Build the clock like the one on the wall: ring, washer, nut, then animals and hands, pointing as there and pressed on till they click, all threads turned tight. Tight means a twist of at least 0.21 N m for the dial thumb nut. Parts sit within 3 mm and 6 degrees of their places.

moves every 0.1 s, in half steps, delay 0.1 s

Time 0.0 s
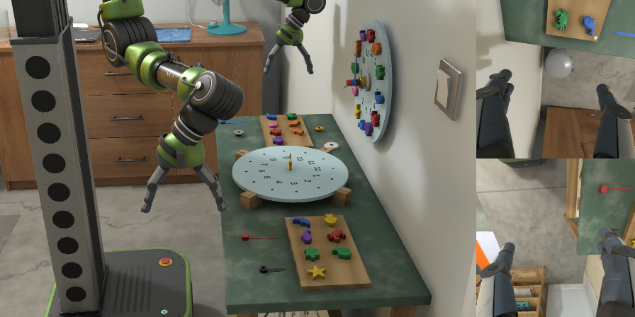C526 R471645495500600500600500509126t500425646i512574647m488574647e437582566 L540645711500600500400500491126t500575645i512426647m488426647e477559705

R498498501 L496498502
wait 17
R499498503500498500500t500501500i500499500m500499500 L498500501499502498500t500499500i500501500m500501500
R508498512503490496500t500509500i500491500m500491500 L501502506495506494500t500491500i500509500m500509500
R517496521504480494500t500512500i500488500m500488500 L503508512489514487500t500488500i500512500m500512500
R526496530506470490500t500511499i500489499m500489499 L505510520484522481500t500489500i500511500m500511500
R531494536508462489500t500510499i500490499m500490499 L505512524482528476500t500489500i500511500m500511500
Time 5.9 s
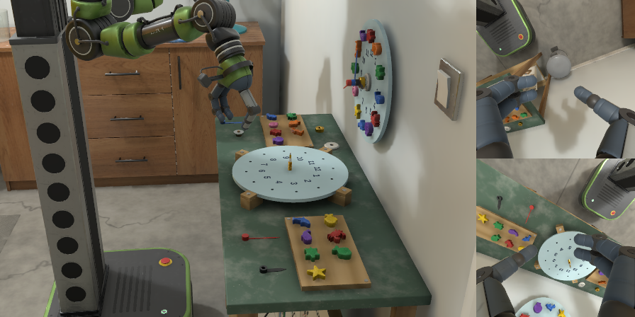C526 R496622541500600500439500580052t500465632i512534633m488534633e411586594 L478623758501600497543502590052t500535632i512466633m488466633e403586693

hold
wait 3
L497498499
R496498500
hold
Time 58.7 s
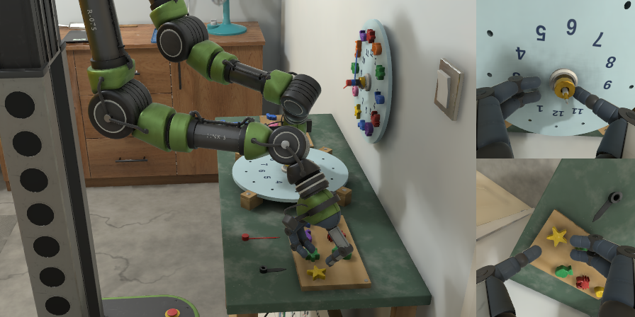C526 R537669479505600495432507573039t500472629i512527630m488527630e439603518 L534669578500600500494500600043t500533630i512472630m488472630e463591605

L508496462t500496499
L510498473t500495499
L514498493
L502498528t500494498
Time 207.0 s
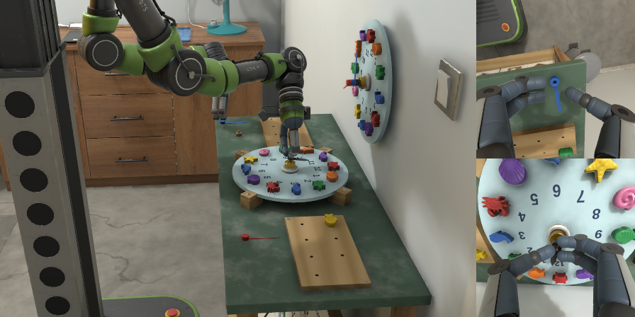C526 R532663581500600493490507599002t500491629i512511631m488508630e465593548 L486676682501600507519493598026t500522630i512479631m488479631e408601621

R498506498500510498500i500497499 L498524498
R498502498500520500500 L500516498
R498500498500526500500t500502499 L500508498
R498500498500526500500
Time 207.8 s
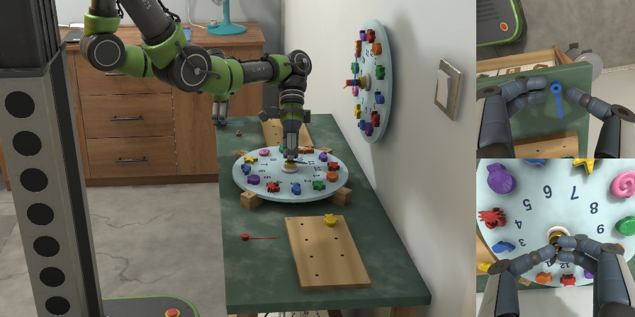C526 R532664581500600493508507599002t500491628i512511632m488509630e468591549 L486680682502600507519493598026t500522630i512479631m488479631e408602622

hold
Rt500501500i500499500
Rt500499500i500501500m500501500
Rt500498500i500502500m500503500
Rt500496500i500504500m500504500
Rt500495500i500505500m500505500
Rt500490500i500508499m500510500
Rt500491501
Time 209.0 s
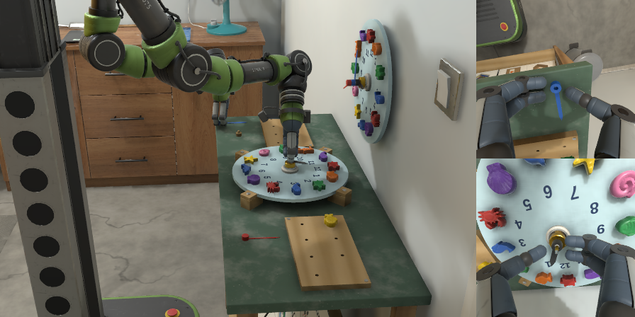C526 R532664581500600493508507599025t500479629i512521631m488521630e468591549 L486680682502600507519493598026t500522630i512479631m488479631e408602622

R498496498502500500500
R498496500508500499500
R498498500514494499500
R498498500514464499500
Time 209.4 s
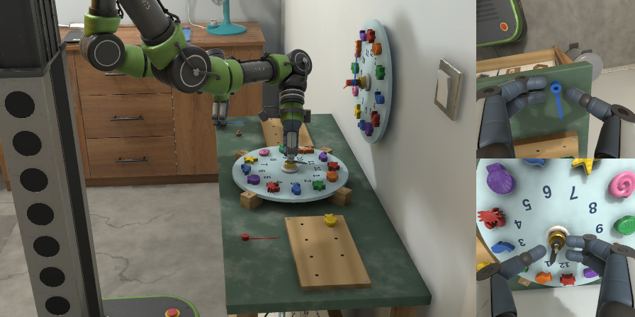C526 R532664581500600495507505600026t500478629i512521631m488521630e467591549 L486680682502600507519493598026t500522630i512479631m488479631e408602622

R498498500508430501500
R496498500502404500500
R496498498500394500500
R498500498500392500500
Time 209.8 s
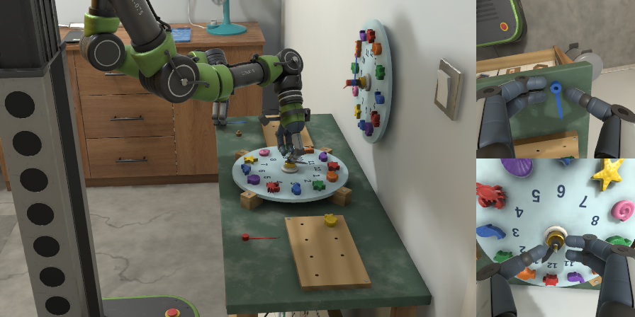C526 R532664582500600500467500594026t500478629i512521631m488521630e461595544 L486680682502600507519493598026t500522630i512479631m488479631e408602622

R498500498500392498500
R498498498500392498500
R498498498500392498500
R498498498500392498500
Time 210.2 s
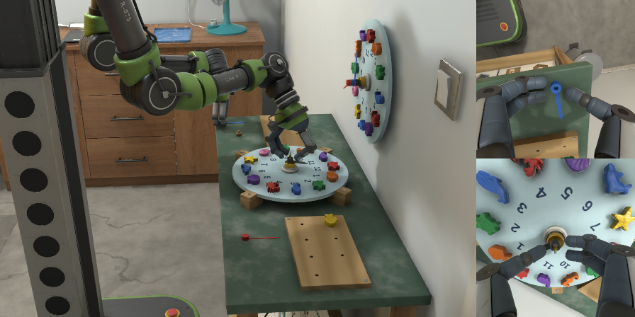C526 R531664582500600500412500548026t500478629i512521631m488521630e450600535 L486680682502600507519493598026t500522630i512479631m488479631e408602622

R498500498500398498500
R498502498500428498500
R500504498
R500504498500488500500 L498500500
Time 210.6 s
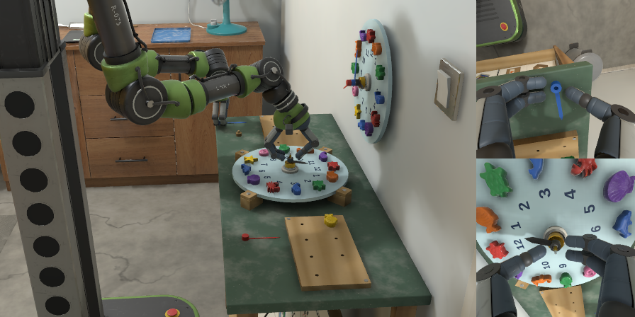C526 R531664581500600500400500503026t500478629i512521631m488521630e445602530 L486680682502600507519493598026t500522630i512479631m488479631e408602622

hold
hold
hold
Rt500504500i500496500m500496500 L498498498
Rt500505500i500495500m500495500
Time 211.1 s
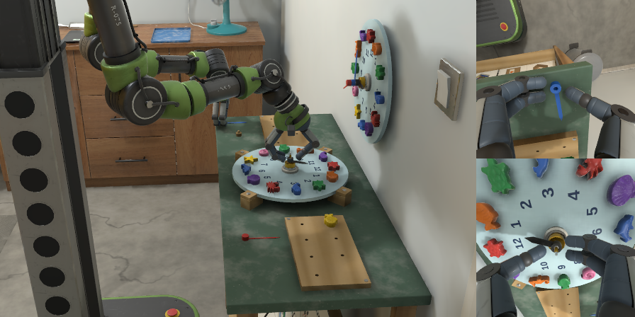C526 R532665581500600499400500502026t500478629i512521631m488521630e445602530 L486680682502600507519493598026t500522630i512479631m488479631e409602622

Rt500505500i500495500
Rt500505500i500495500m500495500
Rt500505500i500495500m500495500
Rt500505500i500495500m500495500
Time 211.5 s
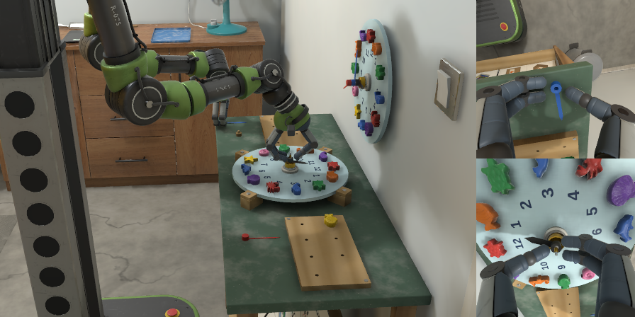C526 R532665581500600500400500502015t500484629i512516631m488516630e445602530 L486680682502600507519493598026t500522630i512479631m488479631e408602622

Rt500505500i500495500m500495500
Rt500499500i500495500m500495500
Rt500499500i500495500m500499500
Rt500502499i500499499m500499499
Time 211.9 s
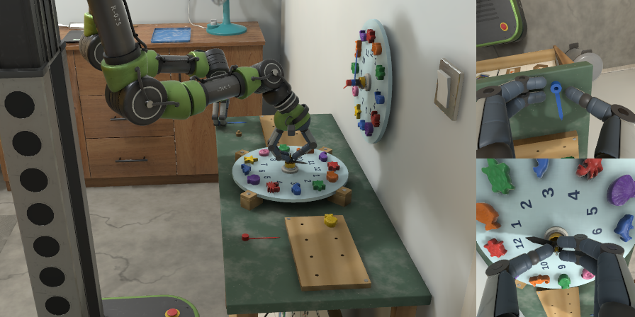C526 R532665581500600500400500502006t500488630i512510631m488511631e445602530 L486680682502600507519493598026t500522630i512479631m488479631e408602622

Rt500506497i500499498m500499498
Rt500505498i500500499m500499499
R498498500500504500500
R496498500500530500500
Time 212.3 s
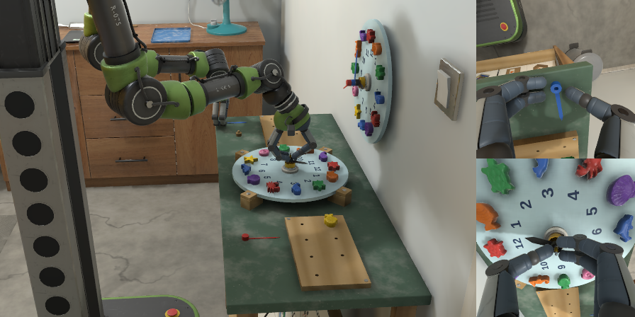C526 R532665581500600500400500502005t500489629i512510631m488511631e445602530 L486680682502600507519493598026t500522630i512479631m488479631e408602622

R496500500500562500500t500502500i500498499m500497499
R496500498500584500500
R498500498500592500500t500502499
R498502498500594500500t500503499i500498499
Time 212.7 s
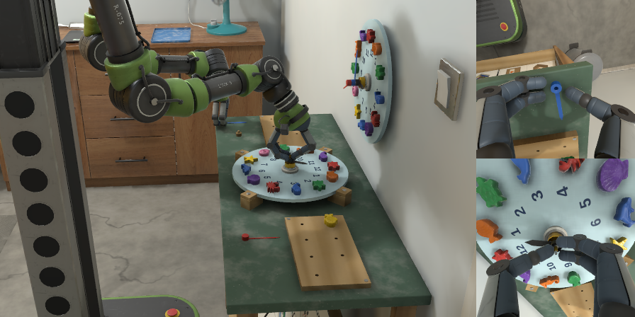C526 R532664581500600500405500530004t500490629i512510631m488511631e448601533 L486680682502600507519493598026t500522630i512479631m488479631e408602622

R498502498500594500500
R498502500500594500500
R498502500498590500500
R498500500498564500500m500497498
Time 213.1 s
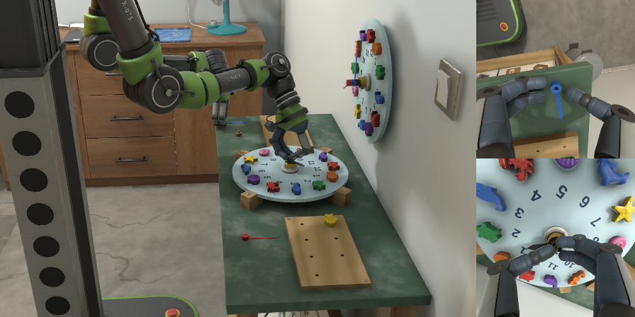C526 R532664581500600501435500576002t500491628i512509630m488511631e454598539 L486680682502600507519493598026t500522630i512479631m488479631e408602622

hold
hold
hold
R498502500
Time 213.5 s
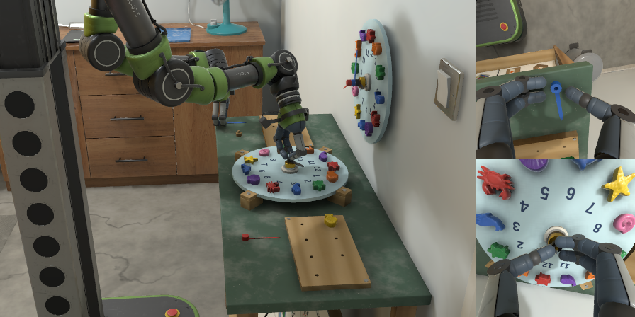C526 R532664581501600499459501591002t500491628i512508630m488511631e458597543 L486680682502600507519493598026t500522630i512479631m488479631e408602622

Rm500497499
Rt500501500m500499500
Rt500499500i500501500m500501500
Rt500498500i500503500m500502500
R498500500t500496500i500504500m500504500
Rt500495501i500506501m500505500
Rt500488502i500513501m500508500
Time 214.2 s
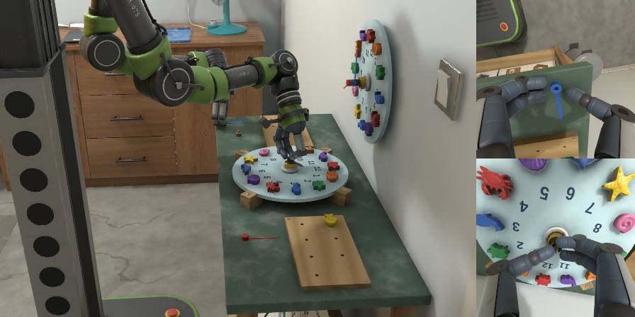C526 R532664581500600499459501591005t500489627i512510630m488513631e458596543 L486680682502600507519493598026t500522630i512479631m488479631e408602622

Ri500510500
Ri500506500
Rt500498500
hold
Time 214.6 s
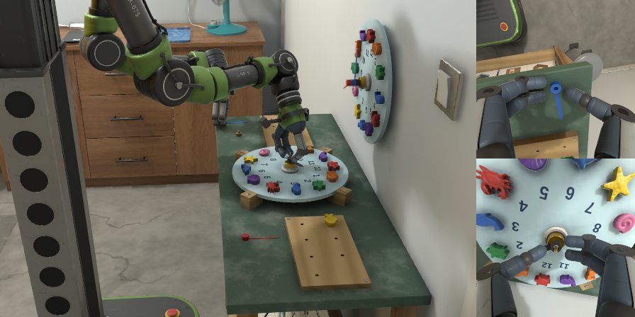C526 R532664581500600500459501591025t500478629i512521630m488520631e458597543 L486680682502600507519493598026t500522630i512479631m488479631e408602622

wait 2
R498496498
R498494498500496500500
R498496500500466500500
R498498500500432500500
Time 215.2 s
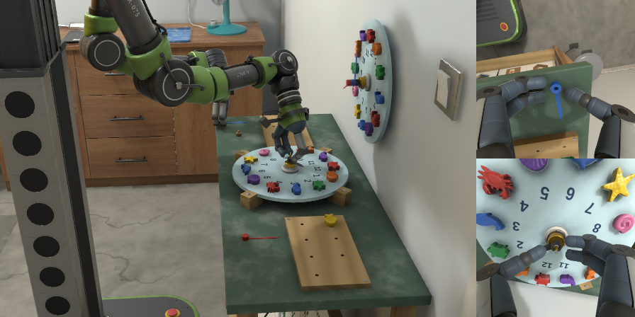C526 R532664581500600500457500590026t500478629i512521630m488521631e458597543 L486680682502600507519493598026t500522630i512479631m488479631e408602622

R498500498500406500500
R498498498502396500500
R498498498502394500500
R498498498500394498500
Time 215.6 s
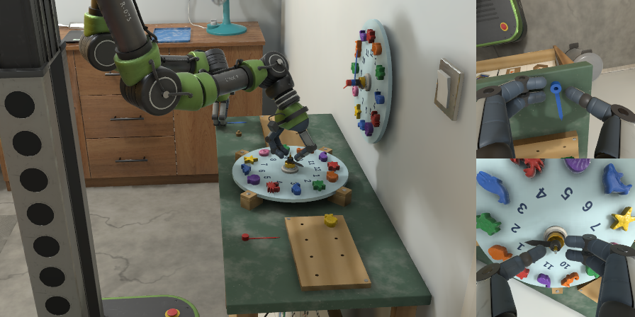C526 R531664582499600500417499555026t500478629i512521630m488521631e452599537 L486680682502600507519493598026t500522630i512479631m488479631e408602622

R500498498500396498500
R500498498500402498500
R500500498502430498500
R498504498
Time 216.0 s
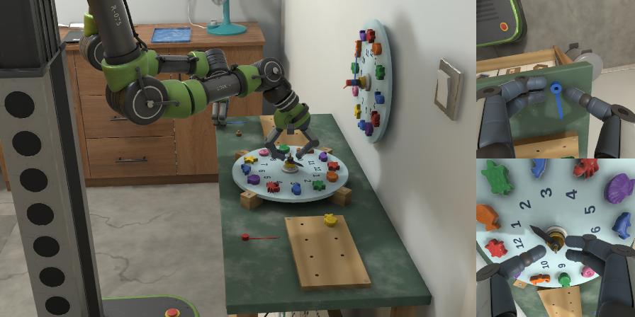C526 R532664582500600500400500498026t500478629i512521630m488521631e445602531 L486680682502600507519493598026t500522630i512479631m488479631e408602622

hold
R498502498500498500500
hold
hold
Rt500504500i500496500m500495499
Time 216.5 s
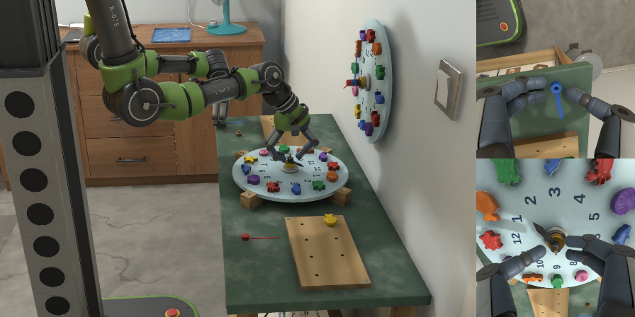C526 R532665581500600500401500488026t500478629i512521630m488521631e444602529 L486680682502600507519493598026t500522630i512479631m488479631e408602622

Rt500505500i500495500m500494499
Rt500505500i500495500
Rt500505500i500495500m500495500
Rt500505500i500495500m500495500
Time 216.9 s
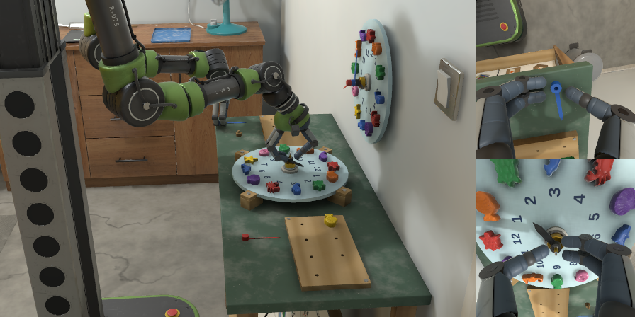C526 R532665581500600500401500488016t500483629i512516631m488516630e444602529 L486680682502600507519493598026t500522630i512479631m488479631e408602622

Rt500505500i500495500m500495500
Rt500505500i500495500m500495500
Rt500499500i500495500m500495500
Ri500495500m500500499
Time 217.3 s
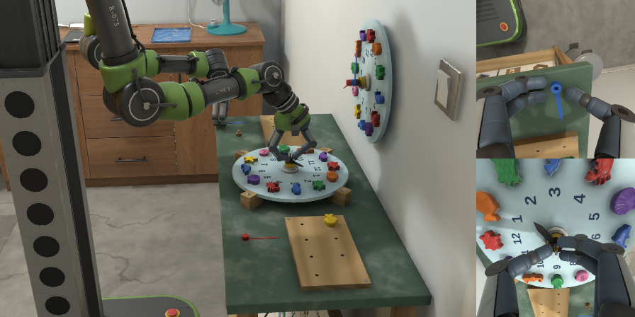C526 R532664581500600500401500488006t500488630i512510631m488511631e444602529 L486680682502600507519493598026t500522630i512479631m488479631e408602622

Ri500495500m500501499
Rt500503499i500500499m500498499
Rt500505498i500500499m500496499
R498500500500504500500t500504499i500501499m500497500
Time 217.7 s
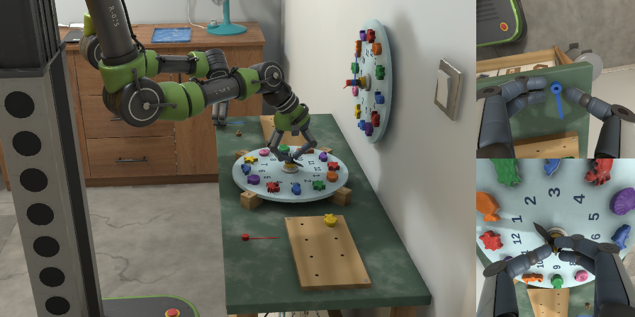C526 R532664581500600500401500488005t500487629i512508631m488511631e444602529 L486680682502600507519493598026t500522630i512479631m488479631e408602622

R498500500500524500500i500500499m500497499
R498500500500548500500i500499499
R498500498500566500500i500498499m500496497
R498500498500572500500
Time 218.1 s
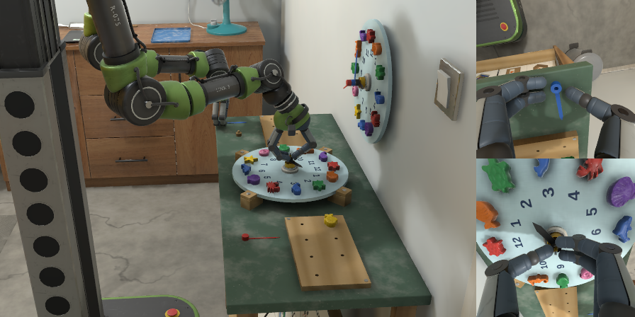C526 R531664581500600500400500505005t500488629i512508630m488511632e445602530 L486680682502600507519493598026t500522630i512479631m488479631e408602622

R498500500500574500500m500495497
R500500500498570500500
R500500498498550498500
hold
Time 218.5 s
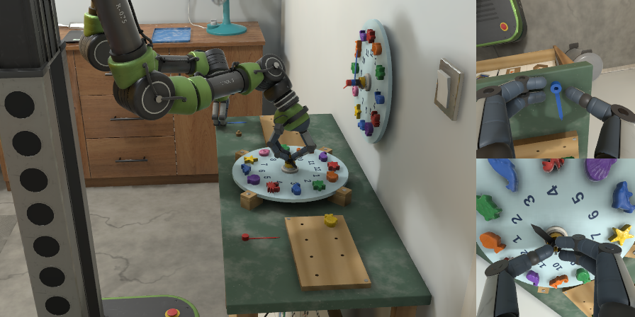C526 R532664581500600500411500546004t500488629i512508630m488511631e449601534 L486680682502600507519493598026t500522630i512479631m488479631e408602622

R498500498500508500500
hold
hold
R498500498500510500500
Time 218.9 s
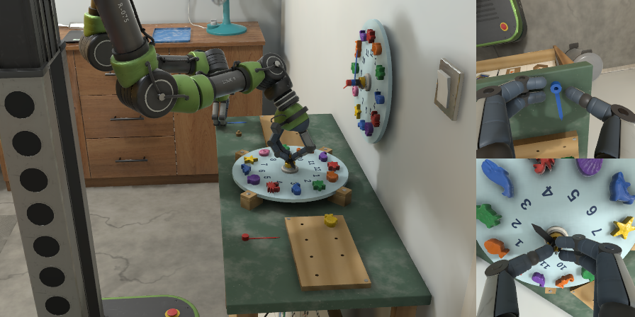C526 R532664581500600500415500552005t500488629i512508630m488511631e450600536 L486680682502600507519493598026t500522630i512479631m488479631e408602622

R498500500500520500500
R498500500500518500500m500494496
hold
hold
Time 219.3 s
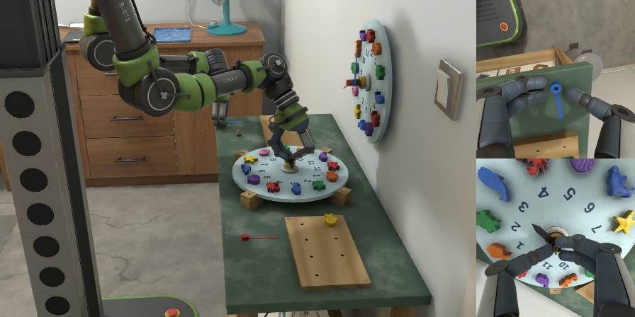C526 R532664581500600500420500559004t500488629i512508630m488511631e451600537 L486680682502600507519493598026t500522630i512479631m488479631e408602622

hold
R498500498500494500500
R498500498500488500500
R498500498500488500500
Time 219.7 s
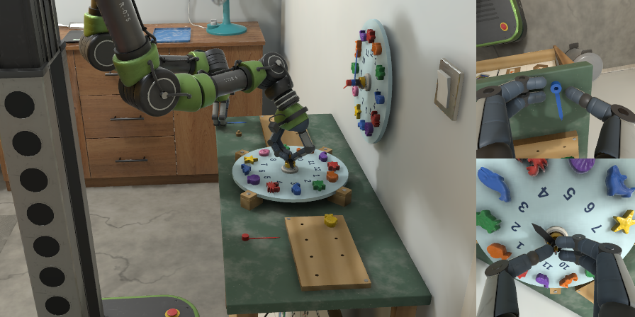C526 R532664581500600499419500558004t500488629i512508630m488511631e451600537 L486680682502600507519493598026t500522630i512479631m488479631e408602622

hold
hold
hold
R498506498502498500500
R498510500502496500500
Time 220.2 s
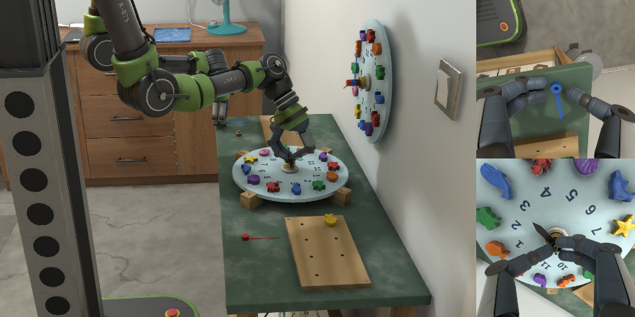C526 R531664581500600499416500555004t500488629i512508630m488510631e451600536 L486680682502600507519493598026t500522630i512479631m488479631e408602622

R498518498
R498524498
R498528498500498500500t500503499i500497499m500496498
R498534498t500504499
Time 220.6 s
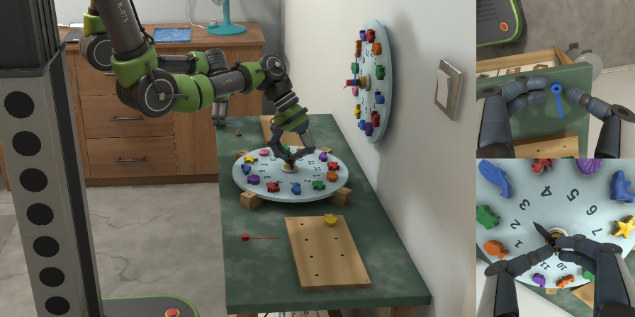C526 R532665581501600500415500553004t500488628i512509630m488510630e450600536 L485680682502600507519493598026t500522630i512479631m488479631e409602622

Ri500496499m500495499
Rt500504500
R496520498
R496510498t500505499i500494499m500494498
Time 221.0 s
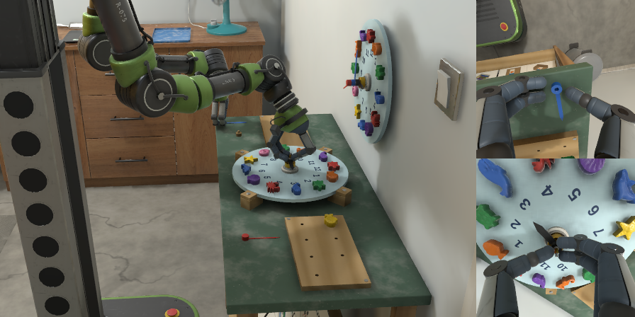C526 R532665581502600500415501553004t500489626i512510629m488511630e451600536 L485680682502600507519493598026t500522630i512479631m488479631e409602622

R496502498
R496496498
R498494500t500506499i500493498m500493497
R498494500t500506498m500492496
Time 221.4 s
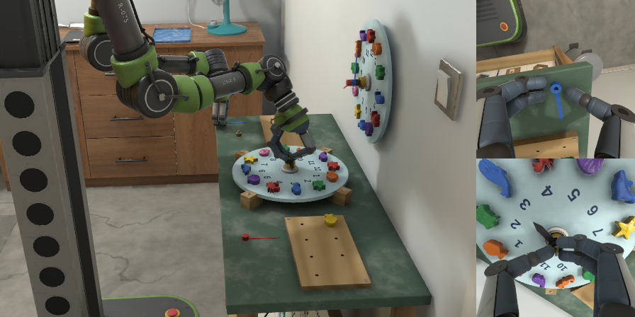C526 R532665581500600500415500552003t500490626i512510630m488510631e450600536 L486680682501600507519493598026t500522630i512479631m488479631e409602622

Rt500507497i500492496
Rm500491494
Rt500508496i500491495
hold
Rt500509495i500491494m500490494
hold
hold
R498496500t500510493i500489493m500489492
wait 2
Rt500506497i500494497m500494497 Lt500495500i500506500m500505500
R498498500t500500501i500499500m500500501
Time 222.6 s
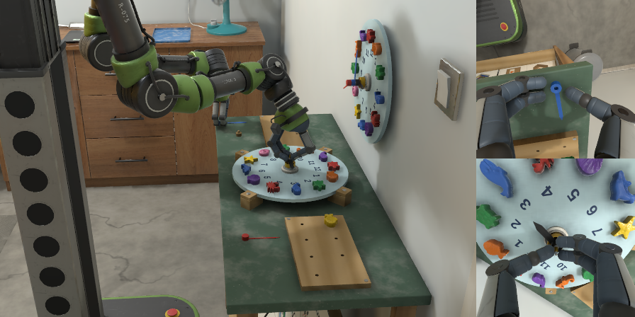C526 R532665581500600500415500553003t500490627i512509631m488510632e450600536 L486680682501600507519493598025t500522630i512479631m488479630e408602622

Rt500498500i500502500m500502500 Lt500495500i500506500m500505500
Rt500497500i500503500m500503500 Lt500495500i500506499m500505500
Rt500496500i500505500m500505500 Lt500495500i500506499m500505500
R496498498t500492500i500509499m500509499 Lt500495500i500505500m500505500
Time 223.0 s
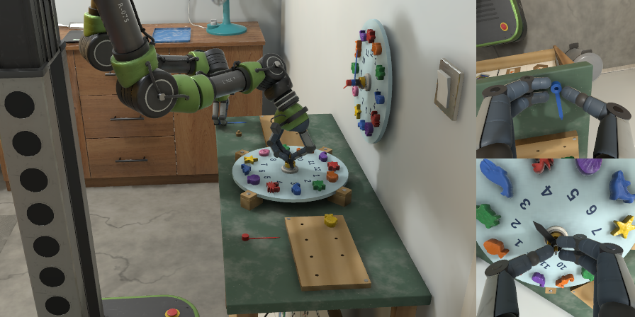C526 R532664582500600500415500553005t500488628i512511631m488511632e450600536 L486680682502600507519493598013t500516630i512486631m488485631e408602622

R496484494500502500500t500492501i500509499m500509499 Lt500495500i500505500m500505500
R493470488500506500500 Lt500499500i500502500m500505500
R484466467500514500500t500496501m500503499 Lt500499499i500501499m500500499
R472472442498524498500t500498501 Lt500497498i500502498m500502498
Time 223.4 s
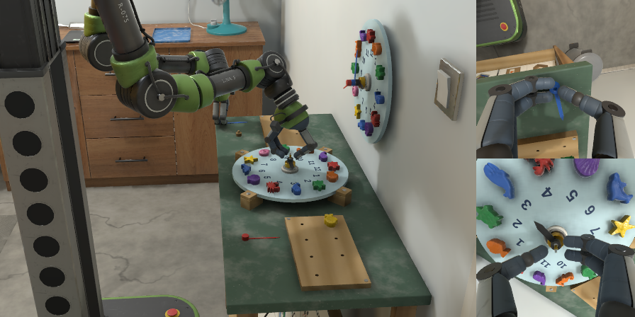C526 R531662581500600500416500554023t500480628i512520630m488520631e450600535 L486680682502600507519493598005t500512630i512490631m488490631e408602622

R461480417498534498500 Lm500501498
R454486403498542498500
R451492395498546498500 Lt500498499
R449498392496548498500 L498498498
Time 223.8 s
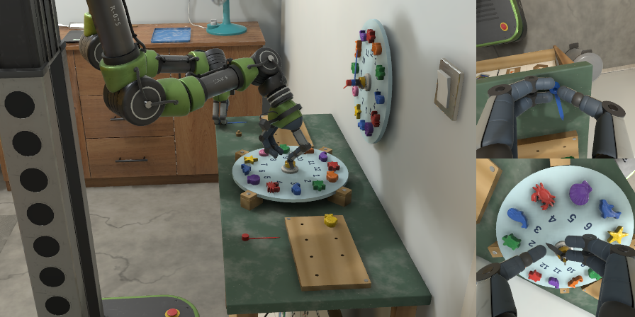C526 R526658569501600499426501568026t500478629i512521630m488521630e443602529 L486680682502600507519493598004t500511629i512490631m488489630e408602622

R449502390496548498500 L498496500
R449506390496548500500 L498494500
R449510392496546500500 L500484500m500501500
R449514392496546500500 L500474496
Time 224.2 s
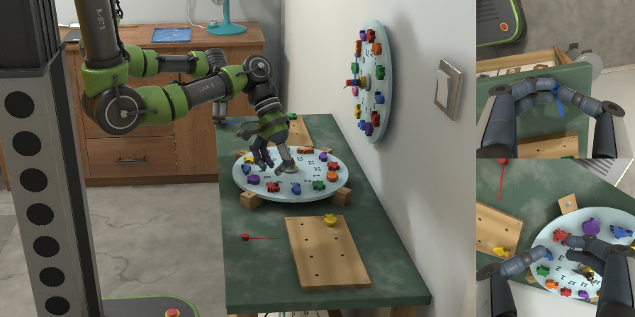C526 R517658550502600498449503586026t500478629i512521630m488521630e433603521 L486680682502600507519493598003t500510629i512491630m488490630e408602622

R451518393496546500500 L505456486t500498499
R451522395496546500500 L510444471
R454528401496544500500 L524434445
R458534411496538500500 L533434420m500502499
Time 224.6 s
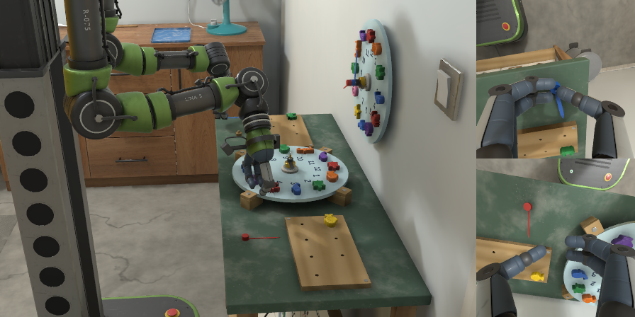C526 R509661532501600496474505596026t500478629i512521630m488521630e424603517 L487673680502600507519493598003t500510629i512491630m488490630e407601622

R466542430496530500500 L543442401
R473546448496524500500 L547450389i500502499
R484544469 L552460383
R491536483498508500500 L554466381
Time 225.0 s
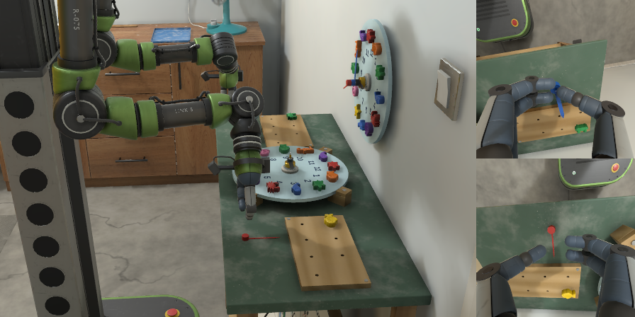C526 R503668518500600494494506600026t500478629i512521630m488521630e419603517 L493663665502600507519492598003t500510629i512491630m488490630e405601626

R496522494 L556472379
L556478377
L554480377
L554484377
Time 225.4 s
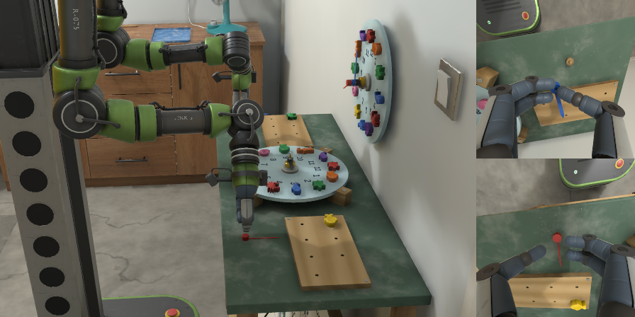C526 R502673516500600493498507600026t500478629i512521630m488521630e419603517 L503658644502600508519492598003t500510629i512491630m488490630e413603631

L554486377
L556488375
L554490375
L554492375
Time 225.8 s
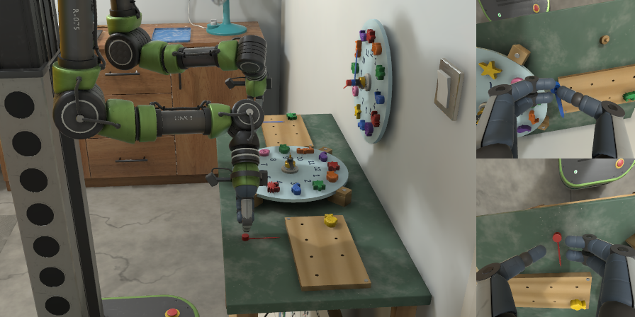C526 R502673516500600493498507600026t500478629i512521630m488521630e419603517 L513655623502600508519492598003t500510629i512491630m488490630e427603629

L554494377
L554496381
L549498389
L543500401
